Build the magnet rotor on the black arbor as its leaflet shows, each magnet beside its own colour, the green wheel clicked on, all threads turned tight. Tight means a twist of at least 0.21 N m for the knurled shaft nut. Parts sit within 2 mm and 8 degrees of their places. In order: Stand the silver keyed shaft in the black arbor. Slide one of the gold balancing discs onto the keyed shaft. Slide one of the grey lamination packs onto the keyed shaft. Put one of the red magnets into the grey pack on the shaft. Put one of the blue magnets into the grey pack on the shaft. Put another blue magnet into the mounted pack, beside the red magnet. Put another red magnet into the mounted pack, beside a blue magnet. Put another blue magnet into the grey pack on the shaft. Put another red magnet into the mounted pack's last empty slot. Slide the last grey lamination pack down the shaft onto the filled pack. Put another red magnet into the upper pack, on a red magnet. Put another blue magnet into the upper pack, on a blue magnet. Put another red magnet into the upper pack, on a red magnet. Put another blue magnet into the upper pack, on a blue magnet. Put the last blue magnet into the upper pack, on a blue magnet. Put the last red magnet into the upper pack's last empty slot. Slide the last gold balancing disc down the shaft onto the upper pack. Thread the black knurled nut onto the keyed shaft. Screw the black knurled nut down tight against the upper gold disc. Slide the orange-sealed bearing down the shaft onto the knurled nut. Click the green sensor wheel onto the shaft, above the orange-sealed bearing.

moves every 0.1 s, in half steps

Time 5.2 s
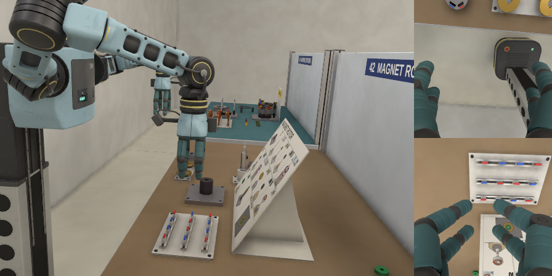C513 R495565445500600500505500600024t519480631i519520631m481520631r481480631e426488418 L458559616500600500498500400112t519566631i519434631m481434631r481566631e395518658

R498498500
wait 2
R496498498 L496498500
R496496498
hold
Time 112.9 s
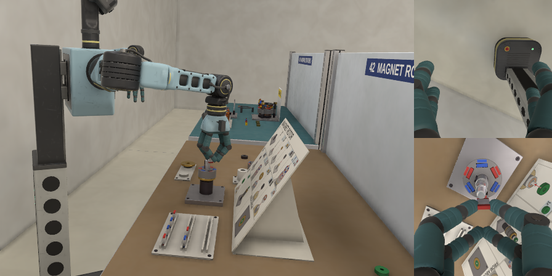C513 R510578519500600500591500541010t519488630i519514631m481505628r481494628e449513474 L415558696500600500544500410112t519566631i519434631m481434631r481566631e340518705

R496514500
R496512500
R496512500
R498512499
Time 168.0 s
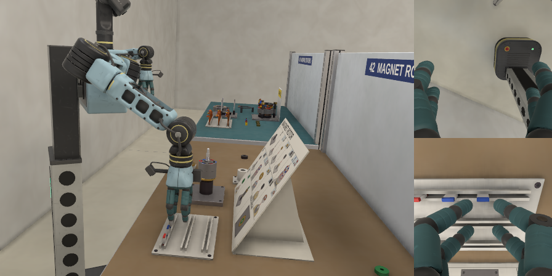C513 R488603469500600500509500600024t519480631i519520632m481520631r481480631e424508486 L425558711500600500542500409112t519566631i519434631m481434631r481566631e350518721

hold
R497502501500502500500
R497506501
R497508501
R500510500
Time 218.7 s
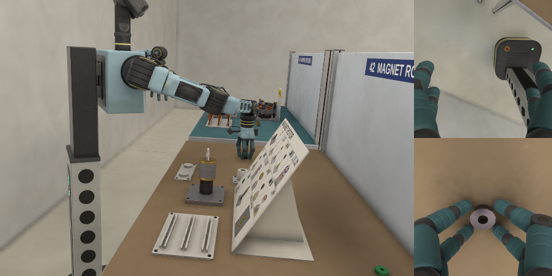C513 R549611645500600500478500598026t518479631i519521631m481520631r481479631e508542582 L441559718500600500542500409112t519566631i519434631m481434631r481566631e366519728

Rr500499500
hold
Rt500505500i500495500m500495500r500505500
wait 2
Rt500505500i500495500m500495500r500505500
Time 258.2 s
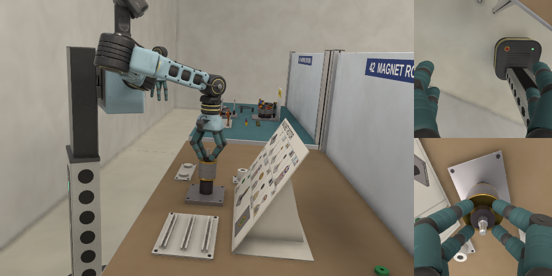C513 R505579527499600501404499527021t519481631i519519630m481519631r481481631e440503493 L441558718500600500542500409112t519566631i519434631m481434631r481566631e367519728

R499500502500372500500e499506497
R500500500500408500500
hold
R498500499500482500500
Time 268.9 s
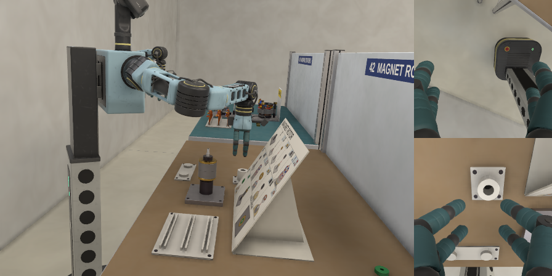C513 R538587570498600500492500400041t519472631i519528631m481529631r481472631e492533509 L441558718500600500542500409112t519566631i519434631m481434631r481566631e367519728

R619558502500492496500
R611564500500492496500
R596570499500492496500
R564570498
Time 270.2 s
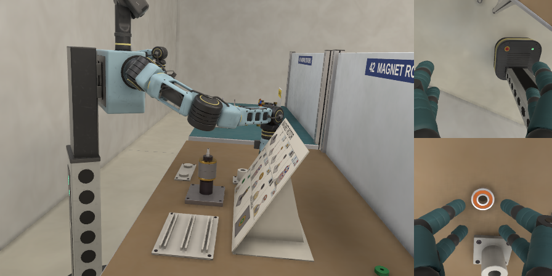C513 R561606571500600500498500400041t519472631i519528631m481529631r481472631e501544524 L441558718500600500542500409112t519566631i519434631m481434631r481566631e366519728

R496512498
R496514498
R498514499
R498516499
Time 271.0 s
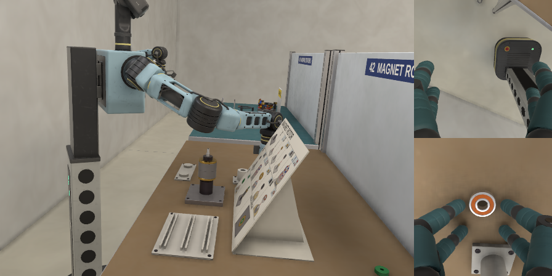C513 R561611571500600500499500400041t519472631i519528631m481529631r481472631e500546525 L441558718500600500542500409112t519566631i519434631m481434631r481566631e366519728

hold
hold
Rt499500500
R498502499
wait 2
Rt500512500i500488500m500489500r500512500
hold
Rt500508500i500492500m500492500r500508500
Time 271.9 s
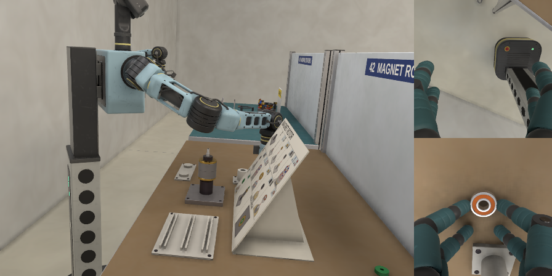C513 R561611571500600500499500400028t518479632i519523632m481520631r481481631e500546525 L441558718500600500542500409112t519566631i519434631m481434631r481566631e367519728

Rt500501499i500495498m500497499r500503499
R497504496t500504497i500490496m500494497r500505497
Rt500505497i500489496r500506497
R496490498500498500500t500509498i500488497m500493498r500507498
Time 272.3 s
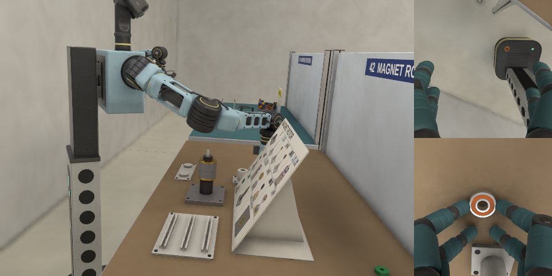C513 R561611571500600500499500400027t518478630i519522630m481515628r481486629e500546525 L441558718500600500542500409112t519566631i519434631m481434631r481566631e367519728

R494466499500496500500
R478440499500492500500
R451422499500486500500
R420420496500482500500
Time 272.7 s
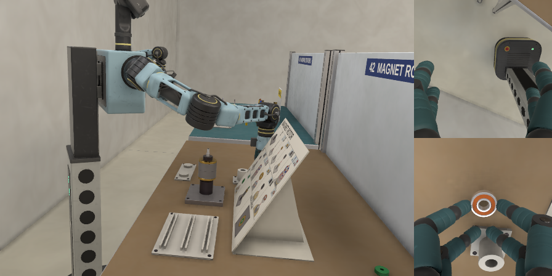C513 R556602571501600500504500400027t518480631i519523631m481511628r481490628e499543521 L441558718500600500542500409112t519566631i519434631m481434631r481566631e366519728

R398424496502480501500e465448434
R386430496501480503500
R382434496501478503500
R382436492500478504500
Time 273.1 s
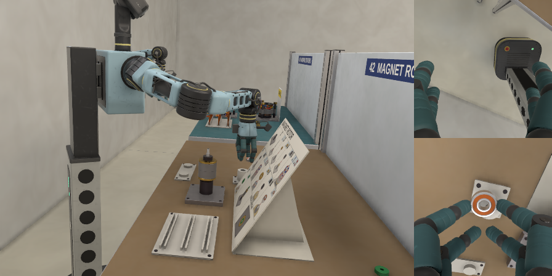C513 R538590570501600500516500401027t518480631i519523631m481511628r481490628e493534510 L441558718500600500542500409112t519566631i519434631m481434631r481566631e367519728

R385436482501478503500
R394434464501480503500
R406432443501480503500
R420432421500480504500
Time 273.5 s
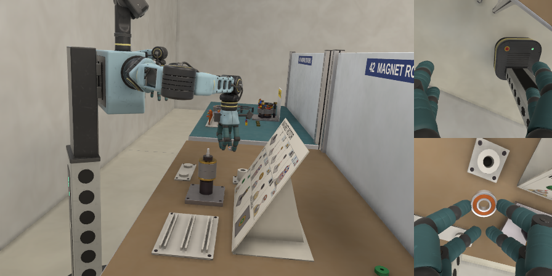C513 R521579564501600500528500404027t518480631i519523631m481511628r481490628e482520500 L441558718500600500542500409112t519566631i519434631m481434631r481566631e367519728

R433434405498478504500
R442438397498478504500
R446442392501478503500e358412486
R448446389501480503500
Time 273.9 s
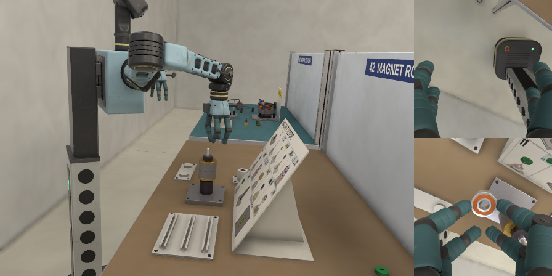C513 R512569547501600500540500408027t518480631i519523631m481511628r481490628e460501495 L441558718500600500542500409112t519566631i519434631m481434631r481566631e367519728

R447452386501480503500
R449464391499480502500
R454480403499480502500
R465502425500480500500
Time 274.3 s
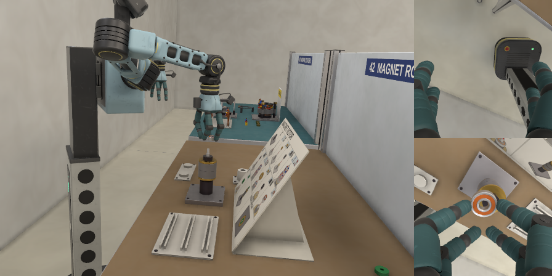C513 R503564529500600500551500414027t518480631i519523631m481511628r481490628e438494496 L441558718500600500542500409112t519566631i519434631m481434631r481566631e367519728

R476524451500482500500
R487532473
R495524488499494502500
hold
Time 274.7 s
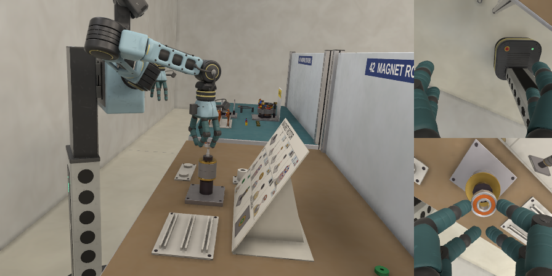C513 R501568525500600501556501417027t518480631i519523631m481511628r481490628e432494497 L441558718500600500542500409112t519566631i519434631m481434631r481566631e367519728

hold
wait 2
R497502501
R497506501
R497510501
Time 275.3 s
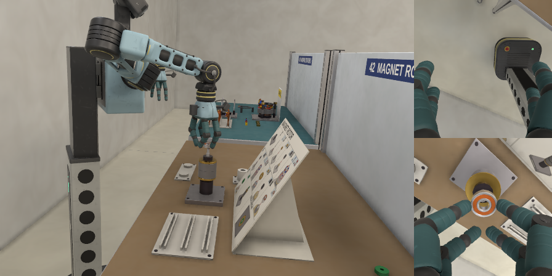C513 R501569525499600500556501417027t518480631i519523631m481511628r481490628e433494497 L441558718500600500542500409112t519566631i519434631m481434631r481566631e367519728

R499512502
R499514502
R497514501
R498514499
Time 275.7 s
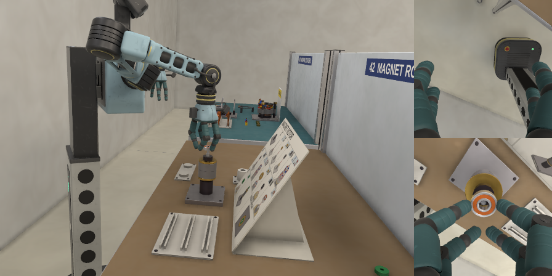C513 R501571525499600500556501417027t518480631i519523631m481511628r481490628e434494497 L441558718500600500542500409112t519566631i519434631m481434631r481566631e367519728

R498514499
R498512499t500506498i500487496
R500510500
R500508500
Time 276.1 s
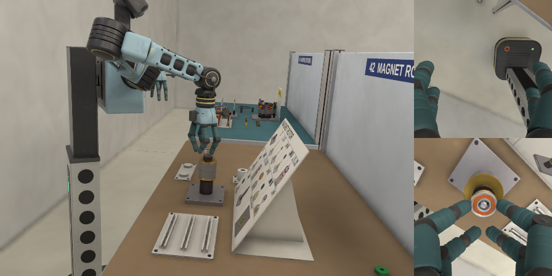C513 R501573525499600500556501417027t518479631i519523631m481511628r481490628e434494497 L441558718500600500542500409112t519566631i519434631m481434631r481566631e367519728

R500506500
R498506499
R498508499
R498510499
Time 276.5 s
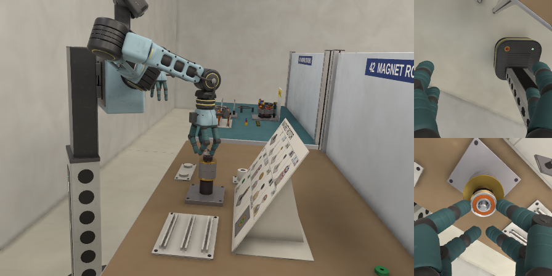C513 R501575525499600500556501417027t518479631i519522631m481511628r481490628e435494497 L441558718500600500542500409112t519566631i519434631m481434631r481566631e367519728

R498512499
R498510499
hold
Rt500506499i500489497m500502501r500498501
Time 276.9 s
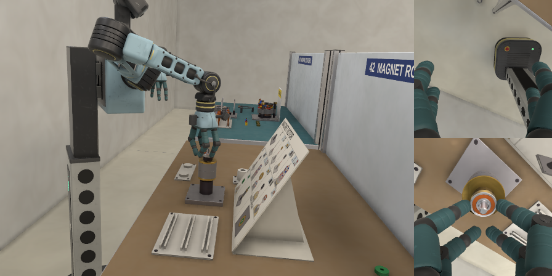C513 R501576525499600500556501417027t518479631i519522631m481511628r481490628e436494497 L441558718500600500542500409112t519566631i519434631m481434631r481566631e367519728

Rt500504500i500492498m500505502r500495502
Rt500503500i500493499m500506502r500494502
Ri500493498m500504501r500496501
Rt500503499i500495499
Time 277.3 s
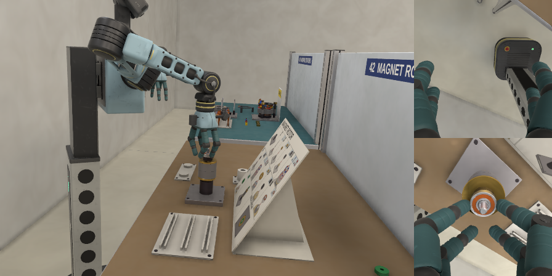C513 R501576525499600500556501417030t518477632i519524631m481515630r481486630e436494497 L441558718500600500542500409112t519566631i519434631m481434631r481566631e367519728

Rt500501500i500498500m500499500r500501500
Rt500499500i500501500
Rt500497500i500503500m500501500r500499500
Rt500495500i500505500m500504500r500496500
Rt500494500i500506500m500509501r500490501
Rt500497500i500502500m500509501r500490501
Rm500507501r500492501
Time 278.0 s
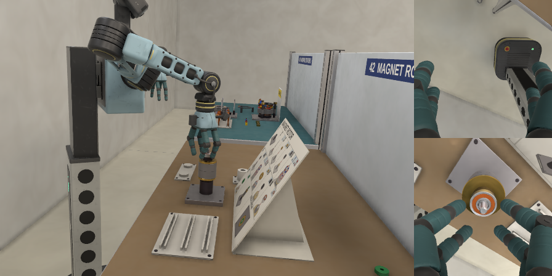C513 R501576525499600500556501417040t518472632i519528631m481523630r481477631e436494497 L441558718500600500542500409112t519566631i519434631m481434631r481566631e367519728

R500496500m500505501
R500474500r500497500e488506501
R501448503
R513428518500494500500
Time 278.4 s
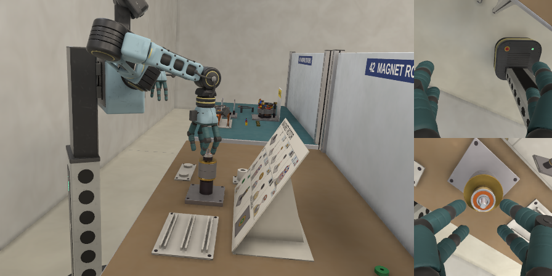C513 R501571525500600500556500417039t518472632i519528631m481527631r481473631e434495497 L441558718500600500542500409112t519566631i519434631m481434631r481566631e367519728

R529422536500486500500
R550432560502478501500
R568444581502476501500
R579454594502476501500
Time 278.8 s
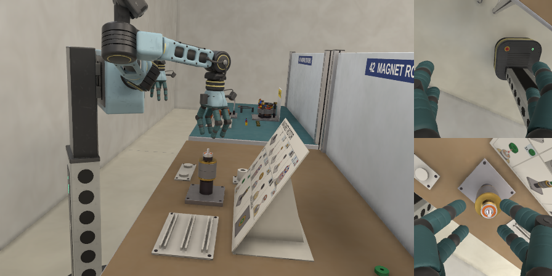C513 R510560535499600500565501424039t518472632i519528631m481527631r481473631e443496495 L441558718500600500542500409112t519566631i519434631m481434631r481566631e367519728

R584458601500476500500
R583460603501476498500
R584460601501478498500
R590460595501478498500
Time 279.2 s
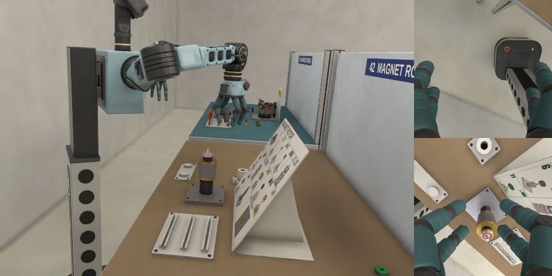C513 R524553552499600500575500434039t518472632i519528631m481527631r481473631e470507496 L441558718500600500542500409112t519566631i519434631m481434631r481566631e367519728

R598460584503478499500e667634582
R609462567503478499500e640586595
R616460550501476498500e609520589
R623458533497476496500e587478583
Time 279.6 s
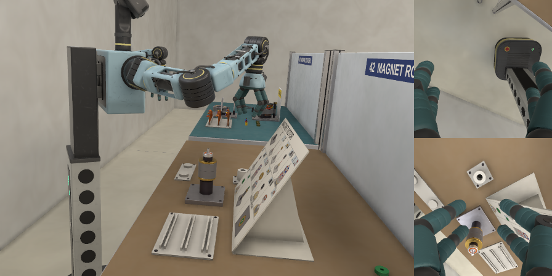C513 R543547562498600501583503444039t518472632i519528631m481527631r481473631e494524509 L441558718500600500541500409112t519566631i519434631m481434631r481566631e367519728

R626456519497476496500e572458581 Le500500500
R627456513498476495500e565454587
R624460509498476495500e557452589
R612464507498476495500e548452589
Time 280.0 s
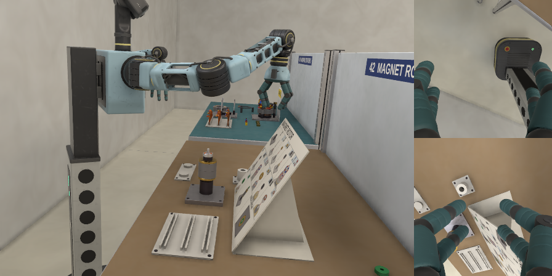C513 R564540565498600501590503457039t518472632i519528631m481527631r481473631e506517524 L441558718500600500542500409112t519566631i519434631m481434631r481566631e367519728

R592470506498478495500e538452581
R559478504498484495500e519464553
Re510480528
hold
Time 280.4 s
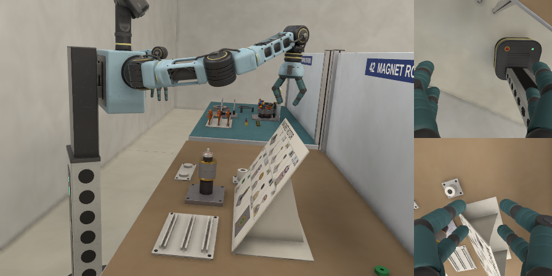C513 R574537566499600500593501464039t518472632i519528631m481527631r481473631e511511534 L441558718500600500542500409112t519566631i519434631m481434631r481566631e366519728

hold
hold
hold
B500498500
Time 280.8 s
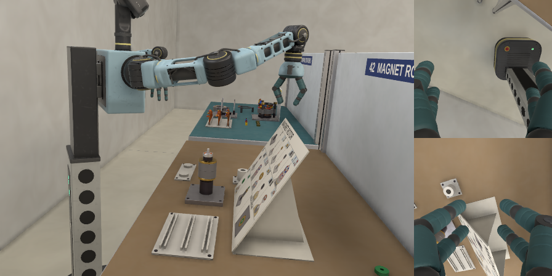C513 R574537566500600500593500464039t518472632i519528631m481527631r481473631e511511534 L441558718500600500542500409112t519566631i519434631m481434631r481566631e366519728

B498494500
B497487500
R498500492 B495479501
B493471501
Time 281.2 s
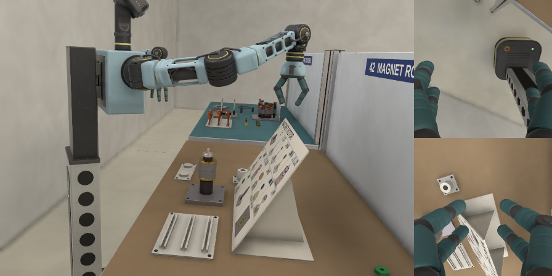C513 R575537560500600500594500465039t518472632i519528631m481527631r481473631e512511529 L442559712500600500542500409112t519566631i519434631m481434631r481566631e367519723

B491465501
B490459501
B489453501
B488448501
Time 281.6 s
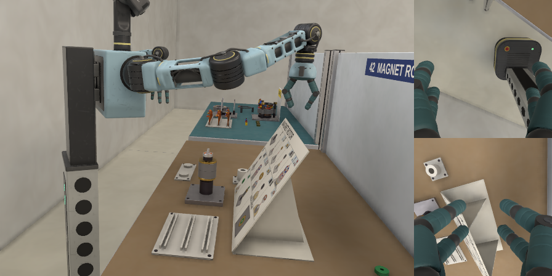C513 R579537542500600500594500465039t518472632i519528631m481527631r481473631e515511512 L445559693500600500542500409112t519566631i519434631m481434631r481566631e370519705

B487443501
B486439501
B484436501
B484433501
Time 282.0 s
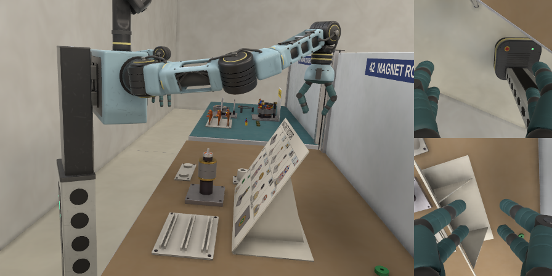C513 R585537515500600500594500465039t518472632i519528631m481527631r481473631e521511487 L450559666500600500542500409112t519566631i519434631m481434631r481566631e375519679

B484431502
B484430502
B483430502
B483431501
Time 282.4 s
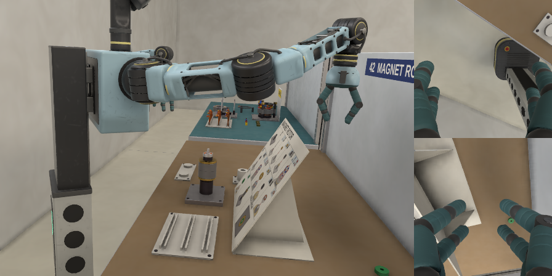C513 R591537486500600500594500466039t518472632i519528631m481527631r481473631e527511457 L456558636500600500543500410112t519566631i519434631m481434631r481566631e381519649

B484432501
B484434501
B485437502
B486440502
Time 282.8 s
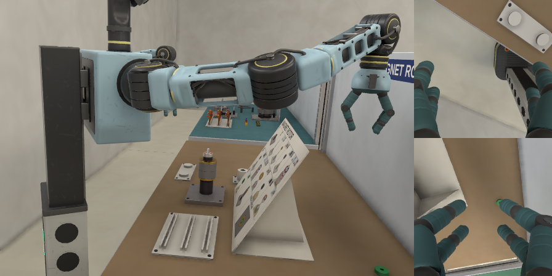C513 R597537458500600500594500466039t518472632i519528631m481527631r481473631e533511429 L462558608500600500543500410112t519566631i519434631m481434631r481566631e386519621

B487444501
B488450501
B489455501
B491461501
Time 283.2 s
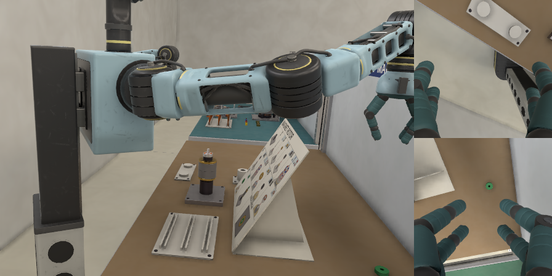C513 R602537438500600500594500466039t518472632i519528631m481527631r481473631e539511408 L466558587500600500543500410112t519566631i519434631m481434631r481566631e391519598

B492467501
B494475500
B496482500
B497489500
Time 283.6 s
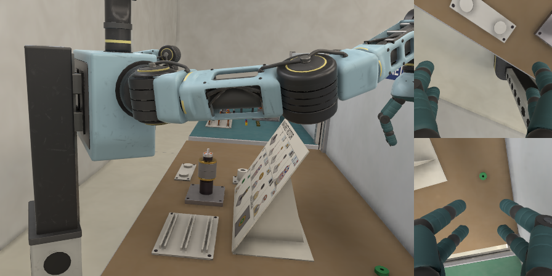C513 R604537428500600500594500466039t518472632i519528631m481527631r481473631e541511396 L468558577500600500543500410112t519566631i519434631m481434631r481566631e393519587

hold
hold
hold
hold
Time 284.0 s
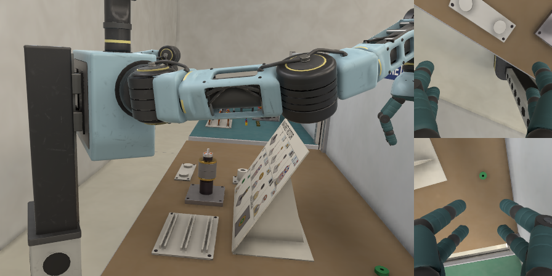C513 R604537428500600500594500466039t518472632i519528631m481527631r481473631e541511395 L468559577500600500543500410112t519566631i519434631m481434631r481566631e393519586

hold
hold
hold
hold
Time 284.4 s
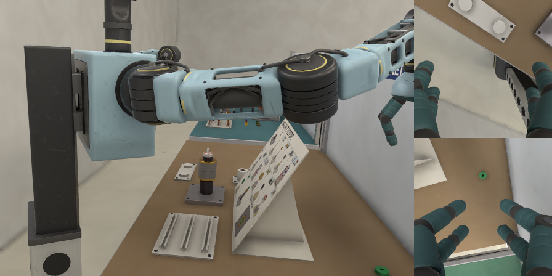C513 R604537428500600500594500466039t518472632i519528631m481527631r481473631e541511395 L468558577500600500543500410112t519566631i519434631m481434631r481566631e393519586

R497502501
R497526498
R497556496
R497592494
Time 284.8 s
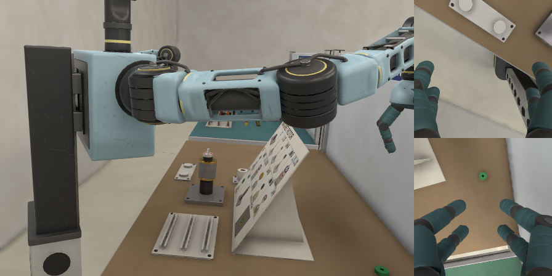C513 R604542428500600500594500467039t518472632i519528631m481527631r481473631e541513394 L468558577500600500543500410112t519566631i519434631m481434631r481566631e393519586

R495616493
R495630493
R495636493
R494636494
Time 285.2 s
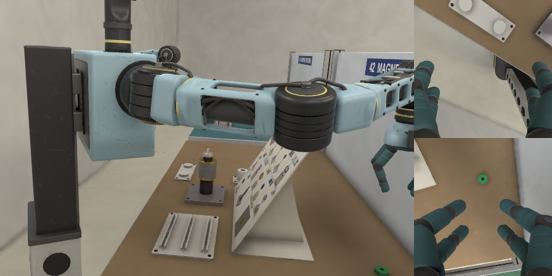C513 R604564427500600500594500466039t518472632i519528631m481527631r481473631e539521389 L468558577500600500543500410112t519566631i519434631m481434631r481566631e393519586

R494636494501502498500e489536482
R492636493e491536488
R493636492
R495632493
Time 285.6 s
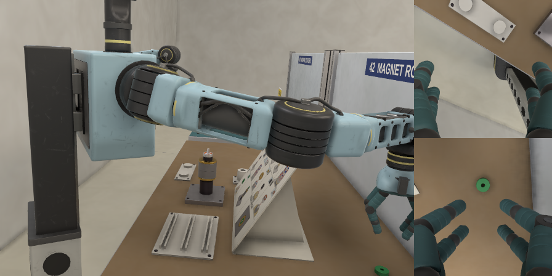C513 R603588426500600499594500466039t518472632i519528631m481527631r481473631e537528387 L468558577500600500543500410112t519566631i519434631m481434631r481566631e393519586

R497624494
R496604495
R497580498
R497548498
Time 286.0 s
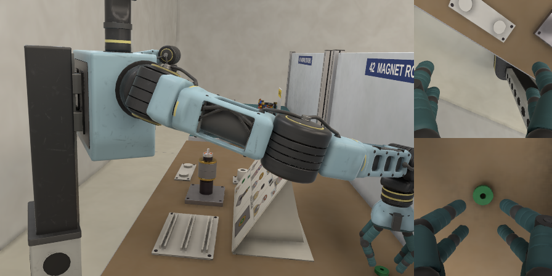C513 R603605425500600500594500466039t518472632i519528631m481527631r481473631e537534388 L468558577500600500543500410112t519566631i519434631m481434631r481566631e393519586

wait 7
R497498501
hold
hold
hold
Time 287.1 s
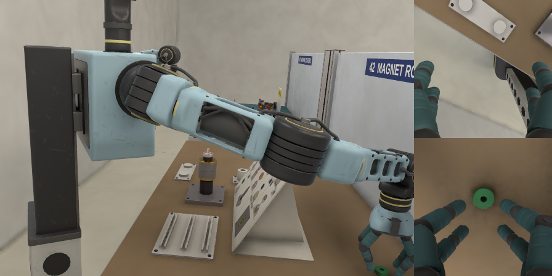C513 R603606425500600500594500466039t518472632i519528631m481527631r481473631e537535389 L468558577500600500543500410112t519566631i519434631m481434631r481566631e393519586

R500502500
R501508498
R499512497
R498514499
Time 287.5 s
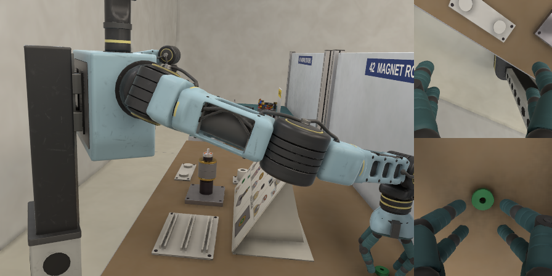C513 R603608425500600500594500465039t518472632i519528631m481527631r481473631e537536389 L468558577500600500543500410112t519566631i519434631m481434631r481566631e393519586

R497514501
R497514501500500500500
R498514499
R498514499
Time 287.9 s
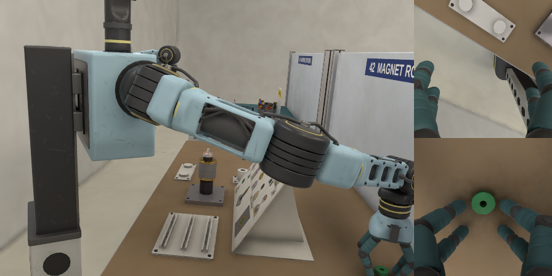C513 R603611425500600500594500466039t518472632i519528631m481527631r481473631e537537390 L468558577500600500543500410112t519566631i519434631m481434631r481566631e393519586

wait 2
R498502499
hold
Rt501501500
Rt501501499
Rt500512500i500488500m500488500r500511501
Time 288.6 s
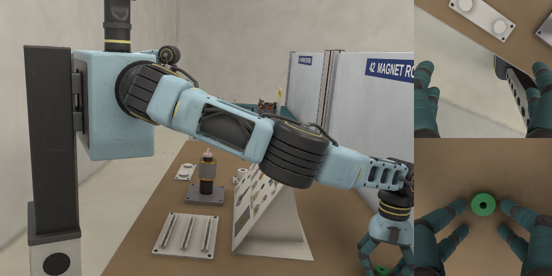C513 R603611425500600500594500466038t519473631i519527631m481527631r481473631e537537390 L468558577500600500543500410112t519566631i519434631m481434631r481566631e393519586

Rt500512500r500511500
Rt500503500i500496500m500497500r500503500
Rt500503498i500492497m500494498r500505498
Rt500506497i500488496m500492497r500508497
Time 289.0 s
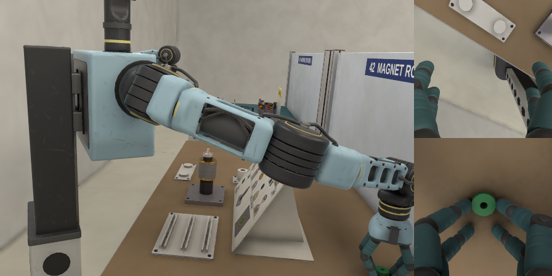C513 R603611425500600500594500465027t519479631i519522632m481519631r481481631e537537390 L468558577500600500543500410112t519566631i519434631m481434631r481566631e393519586

Rr500508497
R496486500t500507498m500494498r500506498
R495458502499494502500i500489497
R488422509500488500500
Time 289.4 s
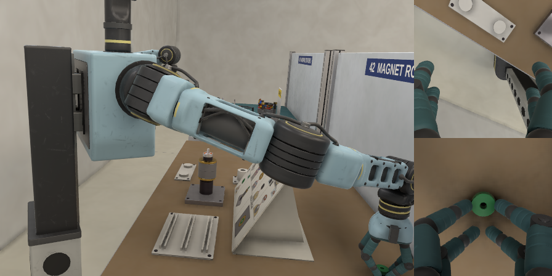C513 R603609425500600500594500466025t519480631i519521631m481510628r481489628e537537389 L468558577500600500543500410112t519566631i519434631m481434631r481566631e393519586

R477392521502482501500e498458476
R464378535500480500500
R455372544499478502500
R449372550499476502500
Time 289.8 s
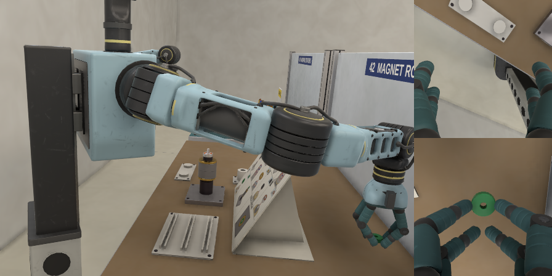C513 R598591430501600500597499477025t519480631i519521631m481510628r481489628e536530385 L468558577500600500543500410112t519566631i519434631m481434631r481566631e393519586

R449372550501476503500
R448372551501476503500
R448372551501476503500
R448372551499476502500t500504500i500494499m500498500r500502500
